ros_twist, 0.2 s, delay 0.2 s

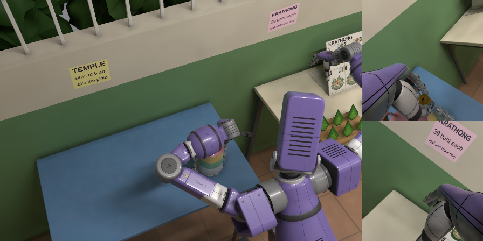R 544 -466 295, 0 0 -100, 100 0 0, 96, tips 15 -12 123, 21 106 124, 4 106 125, -13 107 122. L 452 67 183, 0 1 -100, -93 38 1, 18, tips 15 -30 124, 24 -64 125, 5 -63 125, -10 -41 58. Base. Camera -338 601 1502, 57 -23 -79, -40 -92 -2

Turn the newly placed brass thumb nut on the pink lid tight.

right_twist: {linear: {x: 0.000, y: 0.000, z: 0.000}, angular: {x: 0.00, y: 0.00, z: 0.00}}
right_gripper: {position: 0.096}
right_thumb: {thumb_x: 0.000, thumb_y: 0.000, thumb_z: 0.000}
right_index: {index_x: 0.000, index_y: 0.000, index_z: 0.000}
right_middle: {middle_x: 0.000, middle_y: 0.000, middle_z: 0.000}
right_ring: {ring_x: 0.000, ring_y: 0.000, ring_z: 0.000}
left_twist: {linear: {x: 0.004, y: 0.002, z: 0.000}, angular: {x: 0.00, y: 0.00, z: -1.84}}
left_gripper: {position: 0.004}
left_thumb: {thumb_x: -0.002, thumb_y: 0.005, thumb_z: 0.005}
left_index: {index_x: 0.000, index_y: 0.000, index_z: 0.000}
left_middle: {middle_x: 0.002, middle_y: -0.005, middle_z: 0.004}
left_ring: {ring_x: 0.000, ring_y: -0.005, ring_z: -0.004}
cmd_vel: {linear: {x: 0.000, y: 0.000}, angular: {z: 0.00}}
